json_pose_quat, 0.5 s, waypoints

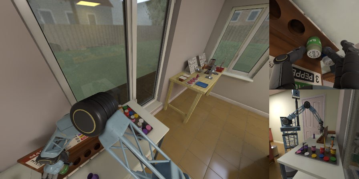R 142 774 101, -2 25 -97, -100 -1 2, 53, tips 0 -40 175, 30 95 176, 0 37 178, -30 99 175. Base. Camera 27 219 929, 81 14 -57, 17 -99 0
{"arm": {"position": [0.142, 0.774, 0.101], "rotation": [0.080, -0.703, 0.701, 0.095], "gripper": 0.053, "thumb": [0.000, -0.040, 0.175], "index": [0.030, 0.095, 0.176], "middle": [0.000, 0.037, 0.178], "ring": [-0.030, 0.099, 0.175]}, "base": [0.000, 0.000, 0.000]}

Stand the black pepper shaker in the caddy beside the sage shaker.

{"arm": {"position": [0.148, 0.755, 0.131], "rotation": [0.079, -0.702, 0.701, 0.102], "gripper": 0.059, "thumb": [0.000, -0.042, 0.175], "index": [0.030, 0.113, 0.166], "middle": [0.000, 0.040, 0.178], "ring": [-0.030, 0.114, 0.165]}, "base": [0.001, 0.000, 0.000]}
